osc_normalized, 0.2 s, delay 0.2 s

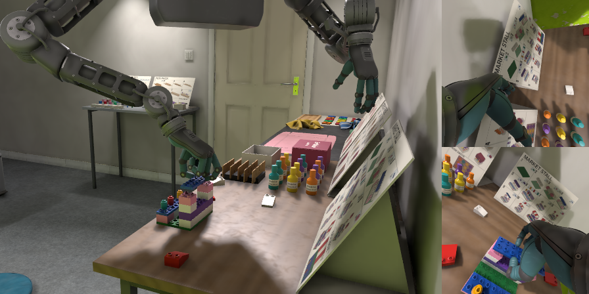R 283 -112 98, 1 0 -100, 68 73 0, 15, tips 18 27 107, 20 68 107, 6 45 63, -10 42 56. L 302 305 308, -46 0 -89, -89 0 46, 96, tips 15 12 123, 21 -106 124, 4 -106 125, -13 -107 122. Base. Camera 1121 -364 390, -91 34 -22, 34 94 2

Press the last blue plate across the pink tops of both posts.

[-0.001, -0.002, -0.002, 0.000, 0.000, 0.000, 1.00, 0.000, 0.000, 0.000, 0.000, 0.000, 0.000, 0.000, 0.000, 0.000, 0.000, 0.000, 0.000, 0.000, 0.000, 0.000, 0.000, 0.000, 0.000, -1.00, 0.000, 0.000, 0.000, 0.000, 0.000, 0.000, 0.000, 0.000, 0.000, 0.000, 0.000, 0.000, 0.000, 0.000, 0.000]
